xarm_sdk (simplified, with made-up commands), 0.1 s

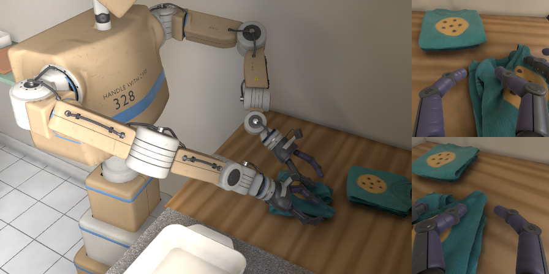R 636 -13 939, 80 37 -47, 37 -92 -9, 41, tips 0 -29 146, 0 29 147. L 608 110 940, 87 -16 -47, -13 -99 9, 42, tips 0 30 146, 0 -29 147. Base. Camera 693 -826 1720, -34 74 -58, 91 42 0
right.set_servo_cartesian([636.4, -13.0, 938.9, -169.1, -61.3, 12.5])
right.set_gripper_position(279)
right.move_thumb(0.0, -29.4, 146.1)
right.move_index(0.0, 28.6, 146.5)
left.set_servo_cartesian([608.1, 109.5, 940.4, 168.7, -61.2, 2.7])
left.set_gripper_position(286)
left.move_thumb(0.0, 30.0, 146.4)
left.move_index(0.0, -29.0, 146.5)
base.move(0.0, 0.0, 0.0)

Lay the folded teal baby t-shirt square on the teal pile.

right.set_servo_cartesian([635.2, -13.7, 933.1, -169.1, -61.4, 12.4])
right.set_gripper_position(282)
right.move_thumb(0.0, -29.6, 146.2)
right.move_index(0.0, 28.9, 146.6)
left.set_servo_cartesian([609.5, 112.0, 933.7, 168.7, -61.2, 2.7])
left.set_gripper_position(290)
left.move_thumb(0.0, 30.1, 146.4)
left.move_index(0.0, -29.6, 146.4)
